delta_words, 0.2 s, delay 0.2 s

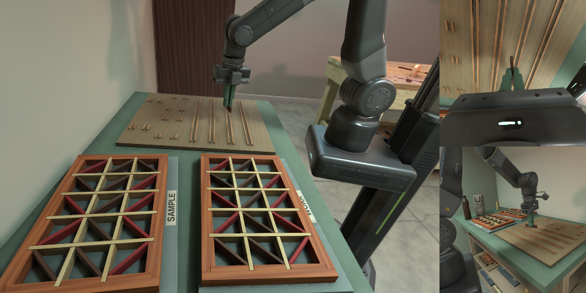R 52 291 746, -2 100 3, 95 1 32, 5. Camera 368, 4 53 85, 100 -8 0

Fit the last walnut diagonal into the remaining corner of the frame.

R right 30 near 88 tipaway 1 ccw 9 close 5
